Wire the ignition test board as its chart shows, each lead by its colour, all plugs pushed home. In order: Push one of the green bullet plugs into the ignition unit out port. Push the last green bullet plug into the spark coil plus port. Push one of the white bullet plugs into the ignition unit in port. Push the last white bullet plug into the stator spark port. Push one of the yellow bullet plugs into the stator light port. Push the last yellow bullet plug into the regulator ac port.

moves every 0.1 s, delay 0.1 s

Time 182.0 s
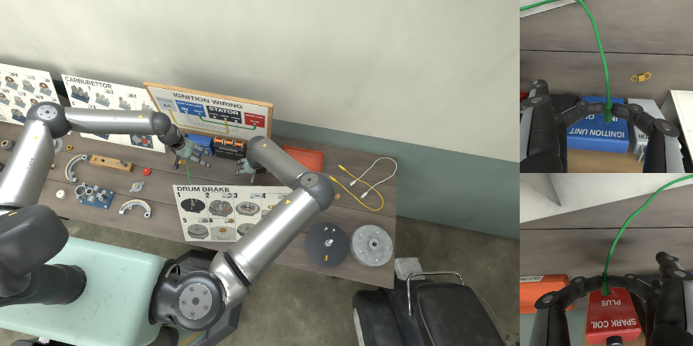C567 R494781368496599516401494514006t500486628i523578645m500509630r477578645e529665306 L428775382510599512404506528007t500516628i523411640m500491630r477423645e355664357

R505510498e503516496 L520526495t500492496m500513492
Re499505501 L512517496t500493496m500511493
L506508497m500512492
hold
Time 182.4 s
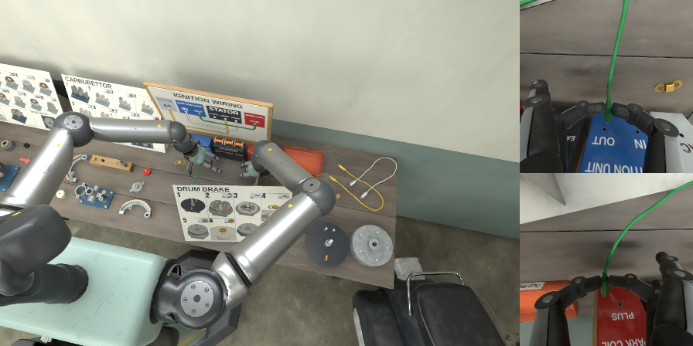C567 R497785368496599516401494514006t500486628i523578645m500509630r477578645e530670304 L436785380510599512404506529006t500515628i523411640m500491630r477423645e366673355

L498500499
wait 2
R499499499
hold
R497499499 L497499500
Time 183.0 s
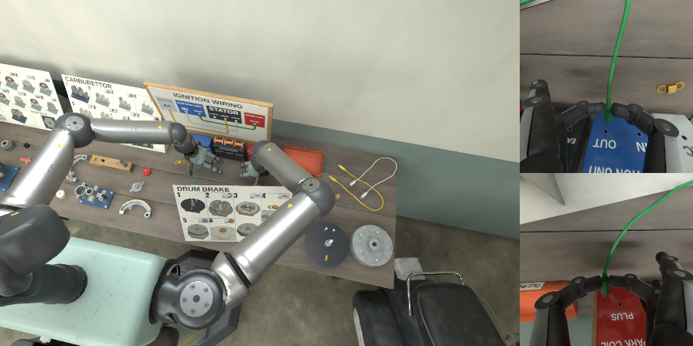C567 R496785368496599516401494514006t500486628i523578645m500509630r477578645e530670304 L437785380510599513404506529006t500515628i523411640m500491630r477423645e367674355

hold
hold
hold
L501499503t500492496m500513492
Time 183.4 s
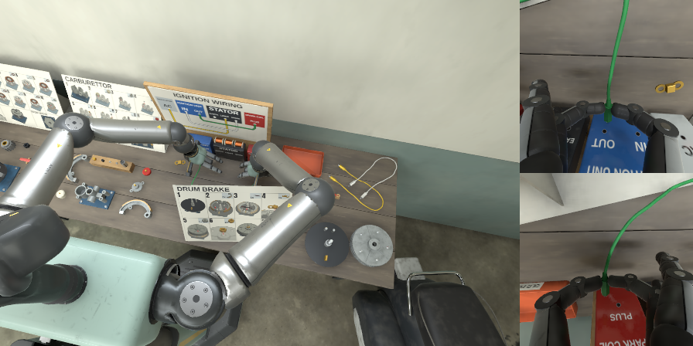C567 R496785368496599516401494514006t500486628i523578645m500509630r477578645e530670304 L436785380510599513404506529006t500515628i523411640m500491630r477423645e366674355

L503498507501499500500t500491495m500514491
L504498508502499500500t500489495m500516491
L503499506502499500500
L501499503
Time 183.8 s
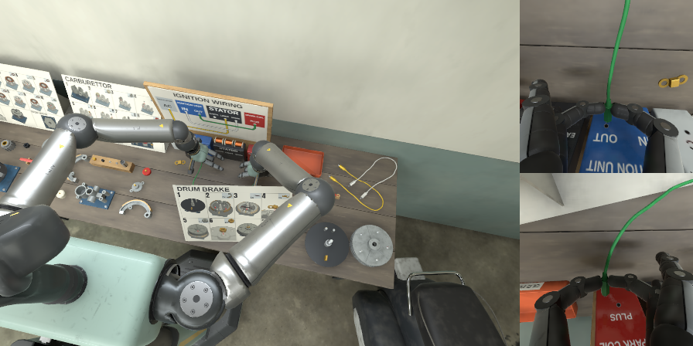C567 R496785368496599516401494514006t500486628i523578645m500509630r477578645e530670304 L438785383510598514404506528006t500515628i523411640m500491630r477423645e368674355

Lt500491495m500514491
Lt500495497m500509495
hold
Rt500509495m500486493
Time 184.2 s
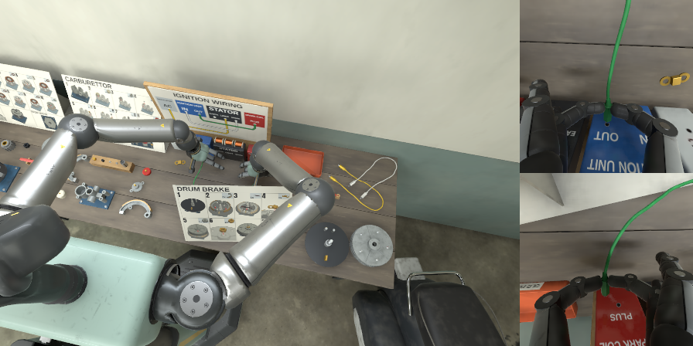C567 R496785368496599516401494514006t500486628i523578645m500509630r477578645e530670304 L438785384510598515404505527006t500515628i523411640m500491631r477423645e369674355

hold
hold
Rt500507495i500499500m500488493 L499499501500499499500
Rt500504497m500493496r500499501 L500499502
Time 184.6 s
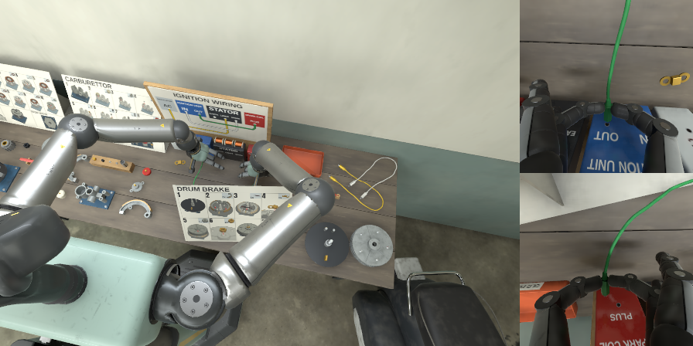C567 R496785368496599516401494514006t500486628i523578645m500509631r477578645e530670304 L438785384510598515404506527007t500515628i523411640m500491631r477423645e369674355

Rm500495497 L500500503499499500500
L500501502
Rt500504498m500494497 L499501502
L500501502
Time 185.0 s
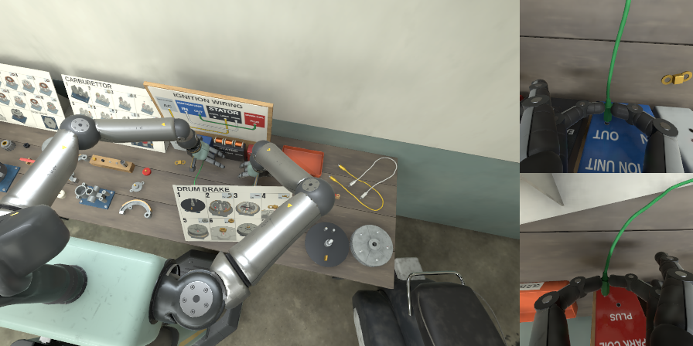C567 R496785368496599516401494514007t500485628i523577645m500510631r477577646e530670304 L439786386510599514404506526006t500515628i523411640m500491631r477423645e370675354

L500499503
L499497503
L499496503t500493496m500512493
L500497503t500492496m500513492
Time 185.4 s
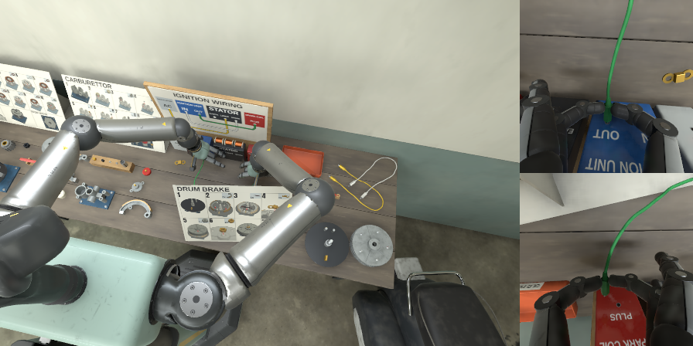C567 R496785367496599516401494514007t500485628i523577645m500510631r477577646e530670304 L439786387510599514404506526006t500515628i523411640m500491631r477423645e371675354

L500498503501500500500t500491495m500515490
Lt500490494m500517489
L499498502t500489493m500518488
Lt500488493m500519488
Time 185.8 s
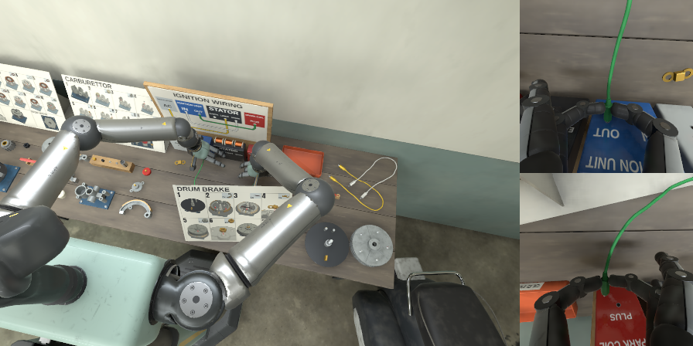C567 R496785367496599516401494514007t500485628i523577645m500510631r477577646e530670304 L439785387510599514404506526006t500515628i523411640m500492630r477423645e371675354

hold
hold
L501497502500504500500
L502496503500507500500
